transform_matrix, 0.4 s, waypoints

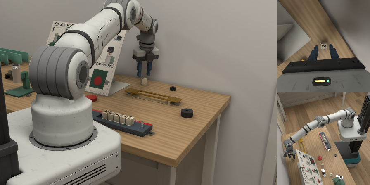R 737 375 57, 4 13 -99, 95 -30 -1, 38. Base. Camera -341 -649 513, 67 66 -35, 70 -71 2
matrix: 0.300 0.953 0.035 0.737 0.944 -0.302 0.132 0.375 0.137 -0.007 -0.991 0.057; gripper: 0.038
base: 0.000 0.000 0.000

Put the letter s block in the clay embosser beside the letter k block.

matrix: 0.292 0.956 0.037 0.738 0.946 -0.294 0.134 0.375 0.139 -0.004 -0.990 0.040
